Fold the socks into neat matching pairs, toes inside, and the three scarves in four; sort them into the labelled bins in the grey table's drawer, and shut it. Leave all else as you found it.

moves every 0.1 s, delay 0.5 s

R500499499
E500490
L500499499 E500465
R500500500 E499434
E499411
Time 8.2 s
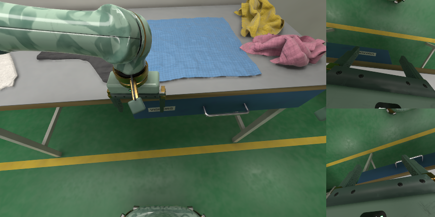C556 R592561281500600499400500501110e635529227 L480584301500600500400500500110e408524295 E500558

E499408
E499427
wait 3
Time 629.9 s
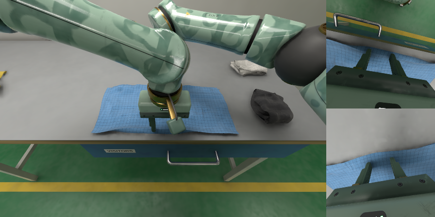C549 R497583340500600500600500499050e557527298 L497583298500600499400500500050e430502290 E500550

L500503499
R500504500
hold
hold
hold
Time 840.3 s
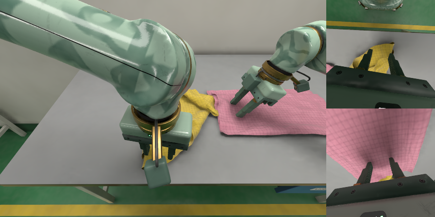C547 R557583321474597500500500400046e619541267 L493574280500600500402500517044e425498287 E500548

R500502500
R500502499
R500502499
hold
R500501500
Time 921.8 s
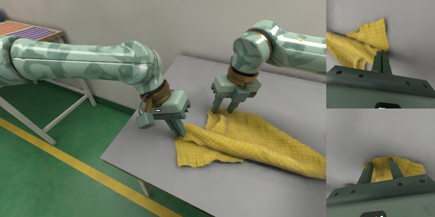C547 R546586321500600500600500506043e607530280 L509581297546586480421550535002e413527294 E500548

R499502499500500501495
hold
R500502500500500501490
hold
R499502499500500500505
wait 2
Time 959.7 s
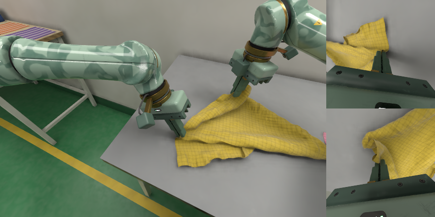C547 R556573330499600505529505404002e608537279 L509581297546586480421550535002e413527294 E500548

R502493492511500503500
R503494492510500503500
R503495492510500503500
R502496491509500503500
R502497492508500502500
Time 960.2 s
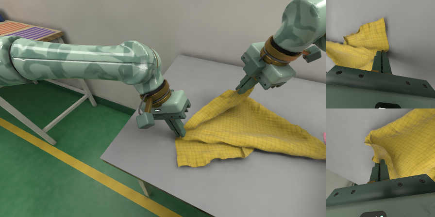C547 R556567327492596528528529408002e616541271 L509581297546586480421550535002e413527294 E500548

R502498494506500502500
R501499496503500501500
hold
hold
R500499500
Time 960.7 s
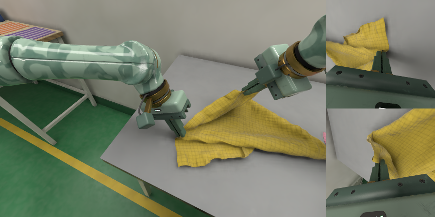C547 R558565323487588545526547415002e622544262 L509581297546586480421550535002e413527294 E500548

hold
R500500498
R502501495500499501500
R504502491500499502500
R505503489499500503500
R505504488498500503500
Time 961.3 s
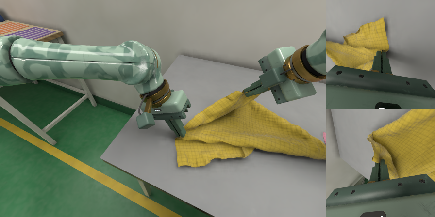C547 R558565322486587547525549416002e623544260 L509581297546586480421550535002e413527294 E500548

R506505488498499503500
R506506487498499503500
R506507487498500502500
R506508487499500502500
R506509488
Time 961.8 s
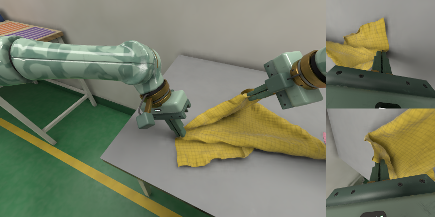C547 R560567317482587545524549416002e627545254 L509581297546586480421550535002e413527294 E500548

R505510488
R505510489
R505510490
R504510491
R503509492
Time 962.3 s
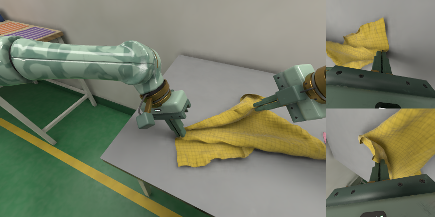C547 R564571311478588543522547415002e631544244 L509581297546586480421550535002e413527294 E500548

R503508493
R502506495
R501503497
hold
hold
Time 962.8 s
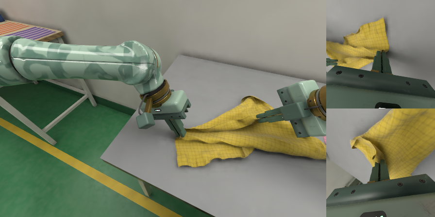C547 R566577306478588543522547415002e633542236 L509581297546586480421550535002e413527294 E500548

hold
hold
R500499500
R500499501
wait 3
R500500499500500499512
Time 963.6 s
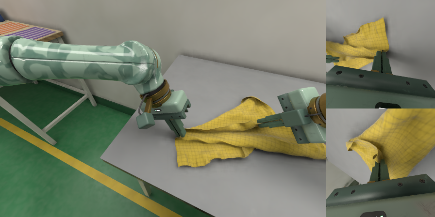C547 R567579304478588543522547415002e634541234 L509581297546586480421550535002e413527294 E500548

hold
R500499499500500500500
hold
R500499500500500500506
hold
hold
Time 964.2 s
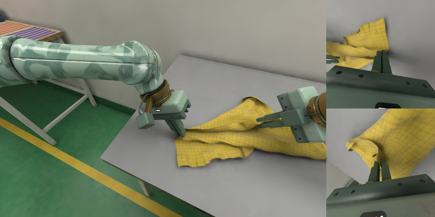C547 R567579305479588543523547415014e634541234 L509581297546586480421550535002e413527294 E500548

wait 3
R500493498500500500503
R501486497500500500507
R501483496
R501483497500500500503
R501486498500498499500
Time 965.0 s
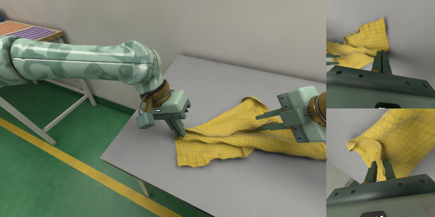C547 R567579305478588543523547415020e634541234 L509581297546586480421550535002e413527294 E500548

R500489498500495498500
R500492498499491497500
R499494498499488495500
R499495499499486494500
R500495499498486494504
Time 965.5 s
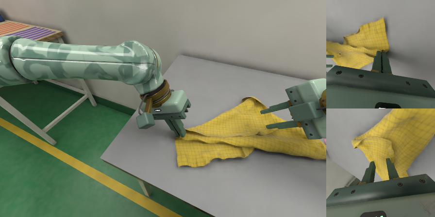C547 R567572303478588543523547415030e634540235 L509581297546586480421550535002e413527294 E500548

R500496498498486494500
R500496498499485494500
R500496499499484493500
R500496500498485493500
R500496500498485494500
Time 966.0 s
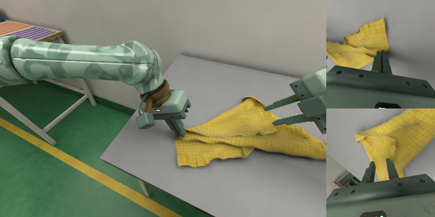C547 R567568303478591536544542421030e633541239 L509581297546586480421550535002e413527294 E500548

R500497499499485494505
R500497500499485493500
R500498501499485493500
R499498501499485494500
R500498502499486494500
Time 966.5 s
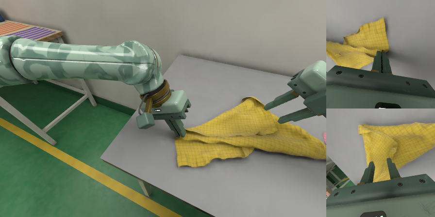C547 R567566303480594527570533436034e631541246 L509581297546586480421550535002e413527294 E500548

R500498502498486494500
R499499502498487494503
R499499502499488495500
R499499503500488495500
R500499503499489495500
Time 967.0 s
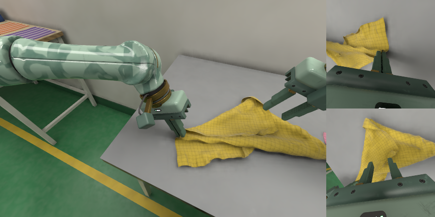C547 R567565303485597519589522459039e628540252 L509581297546586480421550535002e413527294 E500548

R499499503499490496500
R499499503499491497500
R499499502500493497503
R499500501500496498500
hold
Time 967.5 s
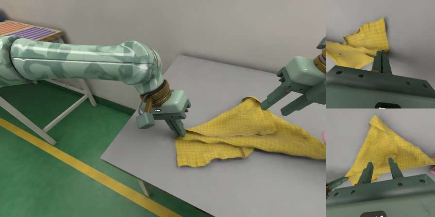C547 R567565305492599514598511481042e625537257 L509581297546586480421550535002e413527294 E500548

hold
hold
hold
hold
R503502497500498500492
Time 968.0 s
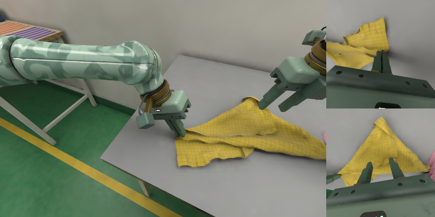C547 R567565306495599511600505494045e624536260 L509581297546586480421550535002e413527294 E500548

R506505495500496499483
R507507493500494499500
R507509493500493499489
R507511493500493499500
R506511493500492499490
R505512494500491498500
R504513496500492498495
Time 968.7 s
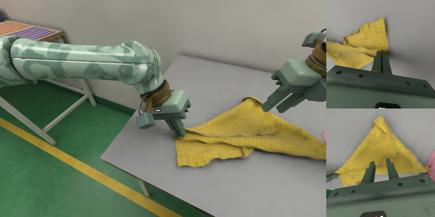C547 R568566305495599511600505498028e626537257 L509581297546586480421550535002e413527294 E500548

R503513497500494499500
R501513499500495500500
R500513499
R500512499
R500510500
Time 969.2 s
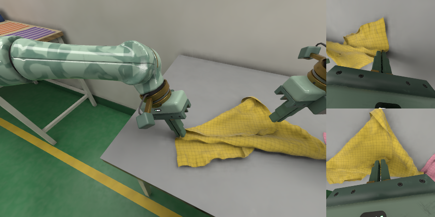C547 R572573302496599510599502514000e628539252 L509581297546586480421550535002e413527294 E500548

R500508500500500499500
hold
R500501499500500500500
hold
hold
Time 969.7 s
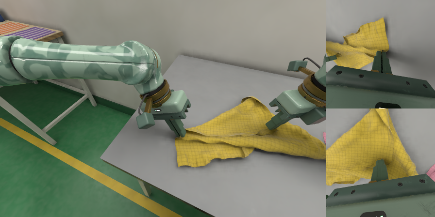C547 R572580301496599509598502519000e629541250 L509581297546586480421550535002e413527294 E500548

hold
hold
R500500499
R500501499
R499501500
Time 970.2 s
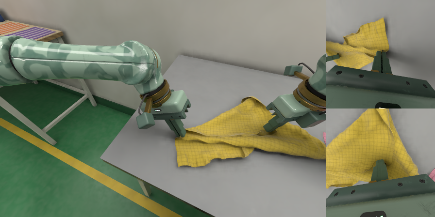C547 R572582302497600509598502519000e629541250 L509581297546586480421550535002e413527294 E500548

R499501500
R500501499
R500501499
hold
R500501500
R500501500
R497501505
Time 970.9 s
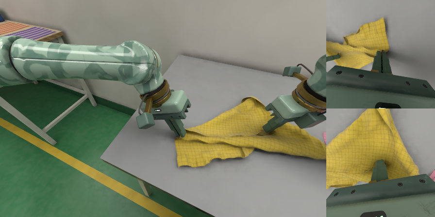C547 R572583301497600509598502519000e629542250 L509581297546586480421550535002e413527294 E500548

R492501512
R490501516
R489501516
R490501515
R490501516
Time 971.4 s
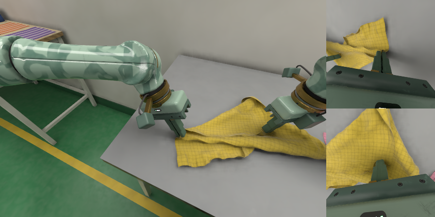C547 R572584303497600509598502519000e628542251 L509581297546586480421550535002e413527294 E500548

R490501516
R490501516
R490501516
R489500516
R489501516
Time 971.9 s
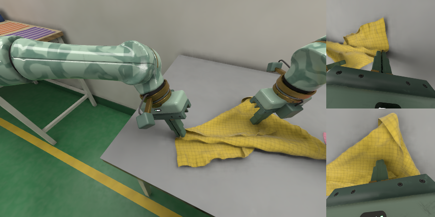C547 R566585312497600509598501519000e623544261 L509581297546587480421550535002e413527294 E500548

R490501516
R490501516
R490501516
R490501516500500501500
R489501516
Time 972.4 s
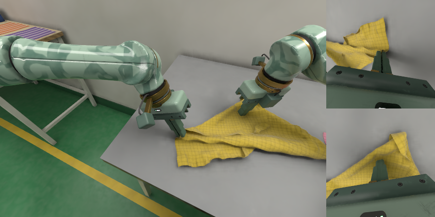C547 R560585321497600509598501519000e617545269 L509581297546587480421550535002e413527294 E500548

R489501516
R489501516
R490501516
R490501516
R490501516
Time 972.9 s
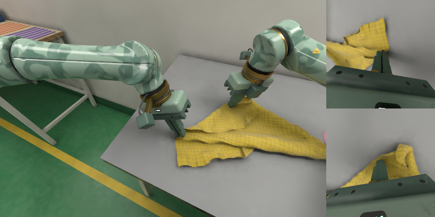C547 R555585330497600509598502519000e610545277 L509581297546587480421550535002e413527294 E500548

R489501517
R489501517
R490501516
R490501516
R490501517
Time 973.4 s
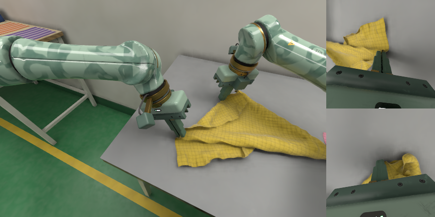C547 R549585339497600509598502519000e602544283 L509581297546587480421550535002e413527294 E500548

R489501517
R490500516
R493500511
hold
hold
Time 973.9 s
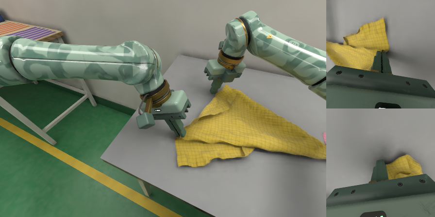C547 R543586348497600509598501519000e593543289 L509581297546587480421550535002e413527294 E500548

hold
R500493500500500500510
R500487499500500500512
R500482499
R500481499500500501508
R499481499
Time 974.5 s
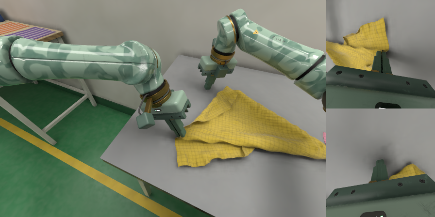C547 R540586353497600509598501519000e588542292 L509581297546586480421550535002e413527294 E500548

R500483499500499500500
R501486499500494499500
R503489498501489498505
R505491495501486497500
R507492493500485497500
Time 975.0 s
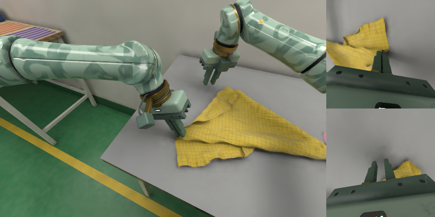C547 R540578353496600509598502519020e587537292 L509581297546586480421550535002e413527294 E500548

R510491492500485498500
R513492490500485498505
R514493488500485497500
R515494487500486497500
R517495486500486498500
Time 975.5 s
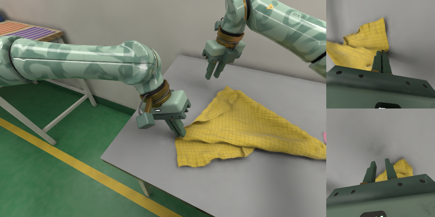C547 R542572351498600509593498536025e589531291 L509581297546586480421550535002e413527294 E500548

R517496486500487498505
R517497487500488498500
R516498487500489498500
R514498488499491498500
R512499490499493498500
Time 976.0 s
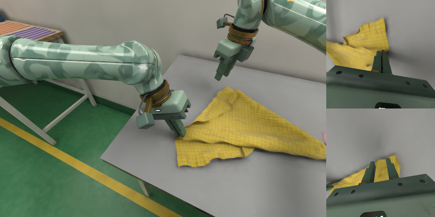C547 R550568346501600508579494561030e597528286 L509581297546586480421550535002e413527294 E500548

R507499494500496499500
hold
hold
hold
R499503499499500500495
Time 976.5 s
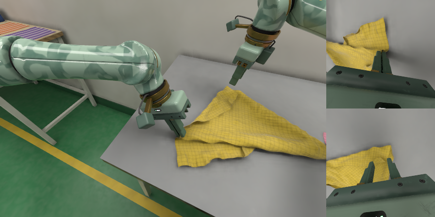C547 R558567339502600508565492576035e605527280 L509581297546586480421550535002e413527294 E500548

R498507498499500500486
R497511498499500500500
R497512498499500500490
R497513498499500501500
R497514498498500501489
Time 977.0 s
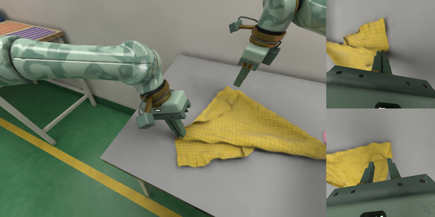C547 R559568338503600507563493577031e606527280 L509581297546586480421550535002e413527294 E500548

R498515498
R499514498499500500500
R500513498499500500500
R500512499
R500511499
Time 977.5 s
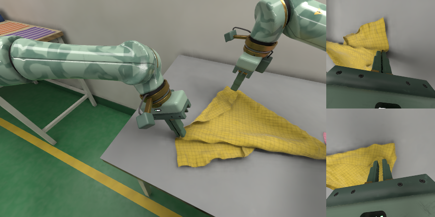C547 R558575337502600505563495578000e605531281 L509581297546586480421550535002e413527294 E500548

R500508499
R500504500
hold
hold
hold
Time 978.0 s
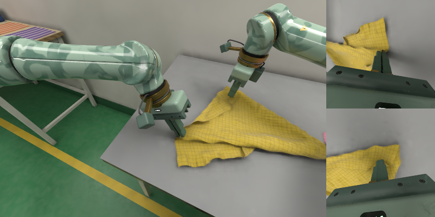C547 R558582337502600503563496578000e606535281 L509581297546586480421550535002e413527294 E500548

R500500499
R500501499
R500502499
R500502499
R500502500
R500502500
R500503499
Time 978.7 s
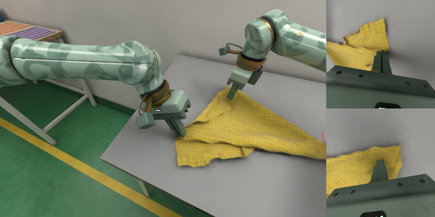C547 R558584337502600503563496578000e606535281 L509581297546586480421550535002e413527294 E500548

R500503499
hold
hold
R498503501
R496503504
